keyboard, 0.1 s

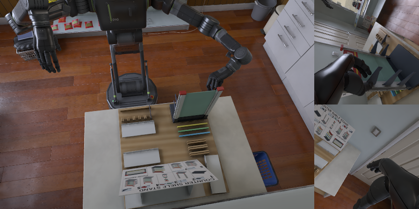R -388 664 573, 0 100 0, 15 0 -99, 96, tips 15 -12 123, 21 106 124, 4 106 125, -13 107 122, -28 104 102. L 342 896 589, -4 87 -49, 99 11 12, 13, tips 15 -33 124, 23 -61 125, 7 -61 125, -10 -41 66, -21 -39 59. Base. Camera 1981, 4 88 48, 100 -4 0

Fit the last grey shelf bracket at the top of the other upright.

L> r9 w4 x1
